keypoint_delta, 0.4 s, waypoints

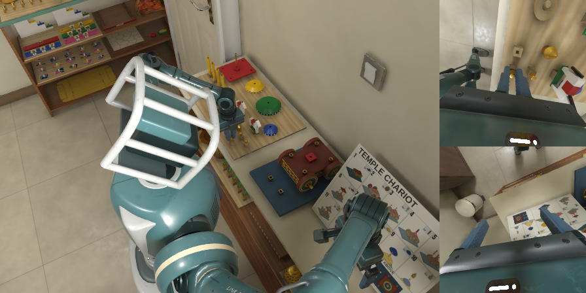R 224 893 400, 0 100 0, -30 0 96, 110. L -64 1189 1068, 0 100 0, 90 0 44, 13. Base. Camera 1238, -7 76 65, 100 9 0

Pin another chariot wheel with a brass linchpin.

L500495500488500494512500506 B500500500
